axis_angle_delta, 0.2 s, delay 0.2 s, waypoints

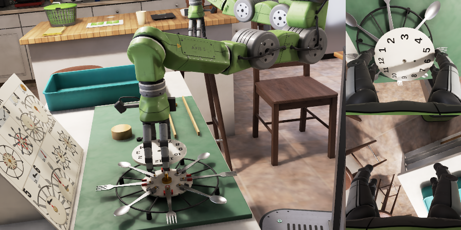R 516 -464 985, 0 0 -100, 0 100 0, 126, tips 18 -74 147, 18 74 147, -18 74 147, -18 -74 147. L 437 545 920, 0 0 -100, 21 -98 0, 122, tips 19 72 147, 18 -66 147, -18 -66 147, -18 71 146. Base. Camera 170 1389 1362, 24 -90 -37, -97 -23 -8

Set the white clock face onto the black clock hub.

right position: 0.0 -0.1 0.0; index: 0.0 0.0 0.0; middle: 0.0 0.0 0.0; ring: 0.0 0.0 0.0
left position: -1.8 2.5 -1.8; rotation: 0.06 0.04 1.00 3.9; gripper: 10.7; thumb: 0.0 -1.0 0.3; index: 0.0 2.3 0.3; middle: 0.0 2.2 0.3; ring: 0.0 -2.7 0.5
base: 0.0 0.0 0.0
